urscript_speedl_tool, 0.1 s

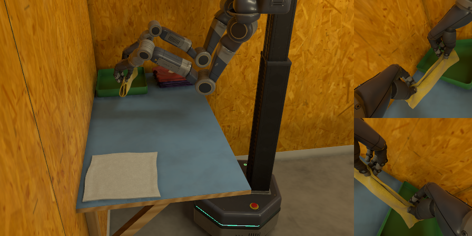R -247 617 1590, -11 99 -3, -99 -11 -8, 2, tips 15 36 125, 22 52 126, 4 54 125, -12 45 120, -28 49 109. L -248 617 1440, -9 97 23, 90 18 -40, 2, tips 13 -44 124, 17 -60 126, 4 -61 123, -13 -57 120, -28 -57 109. Base. Camera 1564, 0 50 87, 100 1 0

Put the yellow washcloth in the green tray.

speedl(in_tool([0.000, 0.000, 0.000, 0.00, 0.00, 0.00]), a=5) # right
rq_move(255) # right
set_thumb([0.000, 0.000, 0.000]) # right
set_index([0.000, 0.000, 0.000]) # right
set_middle([0.000, 0.000, 0.000]) # right
set_ring([0.000, 0.000, 0.000]) # right
set_little([0.000, 0.000, 0.000]) # right
speedl(in_tool([0.000, 0.000, 0.000, 0.00, 0.00, 0.00]), a=5) # left
rq_move(255) # left
set_thumb([0.000, 0.000, 0.000]) # left
set_index([0.000, 0.000, 0.000]) # left
set_middle([0.000, 0.000, 0.000]) # left
set_ring([0.000, 0.000, 0.000]) # left
set_little([0.000, 0.000, 0.000]) # left
set_base([0.036, -0.135, -0.05])
